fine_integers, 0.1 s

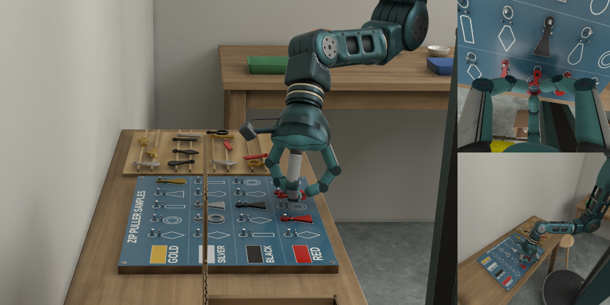R 297 257 831, 0 0 -100, -31 -95 0, 22, tips 0 -19 136, 17 10 137, -17 10 137. Base. Camera 461 1393 1302, -4 -94 -33, -100 4 2
29690,25696,83137,-30986,4953,-10,2166,0,-1862,13645,1694,978,13662,-1663,960,13702,0,0,0

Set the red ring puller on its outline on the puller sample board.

29690,25700,82230,-30942,5223,-11,653,0,-1707,13550,1397,780,13455,-1292,777,13478,-11,0,-2
